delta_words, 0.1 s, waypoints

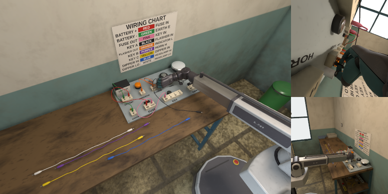R 60 783 809, -77 38 51, -54 2 -84, 0, tips 18 38 105, 19 56 103, 7 32 70, -8 29 64, -17 31 57. Base. Camera 841, -2 76 65, 100 3 0

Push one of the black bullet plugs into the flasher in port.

R left 1 down 11 tipaway 0t505526477i506479481m500500500r500500499l501500501 B500500500
